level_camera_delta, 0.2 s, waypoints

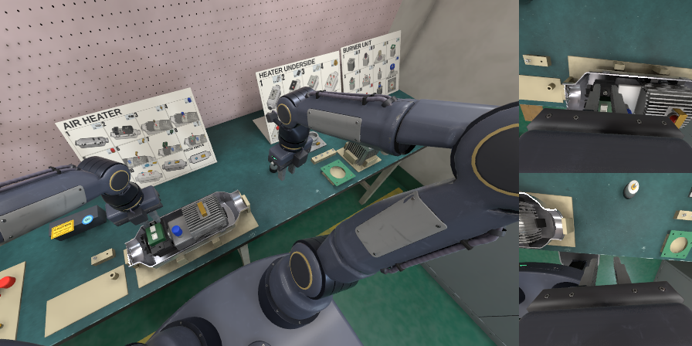R 79 479 358, 0 100 0, 78 0 62, 30. L -311 554 241, 0 100 1, 87 0 49, 19. Base. Head -29 53. Camera 672, 0 80 60, 100 0 0

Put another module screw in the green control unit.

R500500500500500501500 L500480500500501500500 B500499500
